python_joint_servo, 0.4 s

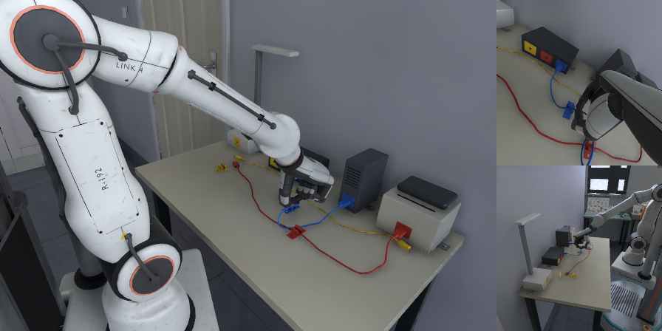R joints -21 -15 140 4 21 -9, 454 195 28, -4 9 -100, 95 32 -1, 0, tips 25 56 155, 27 74 157, 9 64 89, -14 61 80, -31 60 72. Torso joints 329. Base. Camera 117 -435 530, 26 84 -48, 96 -29 2
arm.servo_j([-0.367, -0.263, 2.446, 0.068, 0.371, -0.155])
arm.gripper.move(0.000)
arm.move_thumb(0.025, 0.056, 0.155)
arm.move_index(0.027, 0.074, 0.157)
arm.move_middle(0.009, 0.064, 0.089)
arm.move_ring(-0.014, 0.061, 0.080)
arm.move_little(-0.031, 0.060, 0.072)
torso.move(0.329)
base.move(0.000, 0.000, 0.000)

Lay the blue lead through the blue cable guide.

arm.servo_j([-0.307, -0.220, 2.412, 0.304, 0.398, -0.548])
arm.move_thumb(0.026, 0.064, 0.151)
arm.move_index(0.028, 0.065, 0.152)
arm.move_middle(0.009, 0.063, 0.090)
arm.move_ring(-0.014, 0.061, 0.079)
arm.move_little(-0.030, 0.059, 0.072)
